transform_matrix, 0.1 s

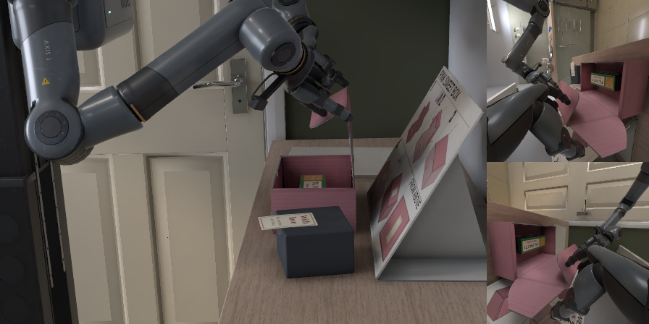R 526 -160 230, 72 25 -64, -34 94 -2, 53, tips 17 -1 124, 28 94 125, 6 44 75, -13 41 67. L 534 71 229, 71 -28 -64, 38 93 1, 53, tips 17 1 123, 28 -94 125, 6 -44 75, -13 -40 67. Base. Camera 494 -1452 506, -9 96 -27, 100 8 -5
right matrix: -0.600 -0.340 0.724 0.526 -0.232 0.940 0.249 -0.160 -0.765 -0.018 -0.643 0.230; gripper: 0.053; thumb: 0.017 -0.001 0.124; index: 0.028 0.094 0.125; middle: 0.006 0.044 0.075; ring: -0.013 0.041 0.067
left matrix: -0.593 0.376 0.712 0.534 0.248 0.927 -0.282 0.071 -0.766 0.010 -0.643 0.229; gripper: 0.053; thumb: 0.017 0.001 0.123; index: 0.028 -0.094 0.125; middle: 0.006 -0.044 0.075; ring: -0.013 -0.040 0.067
base: 0.000 0.000 0.000

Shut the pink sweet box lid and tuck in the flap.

right matrix: -0.565 -0.455 0.688 0.538 -0.308 0.890 0.335 -0.156 -0.765 -0.022 -0.643 0.228; index: 0.028 0.093 0.125; middle: 0.006 0.044 0.074; ring: -0.013 0.041 0.066
left matrix: -0.551 0.499 0.669 0.548 0.333 0.866 -0.372 0.068 -0.765 0.018 -0.644 0.226; gripper: 0.051; index: 0.027 -0.090 0.125; middle: 0.006 -0.043 0.076; ring: -0.013 -0.040 0.066
